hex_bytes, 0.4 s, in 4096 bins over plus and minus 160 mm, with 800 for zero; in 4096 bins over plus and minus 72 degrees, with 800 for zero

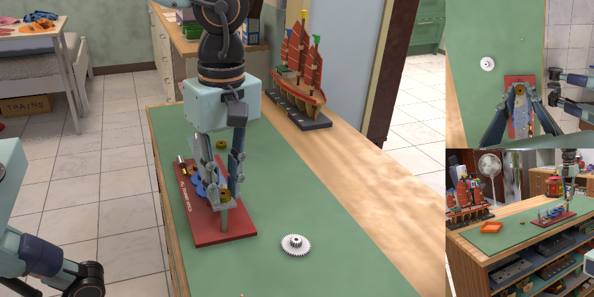R -7 352 467, -1 100 -1, -88 -1 -48, 24. Base. Camera 465, -1 51 86, 100 2 0

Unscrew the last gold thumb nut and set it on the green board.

8047F97FE80A7FD2FFE3A800800800
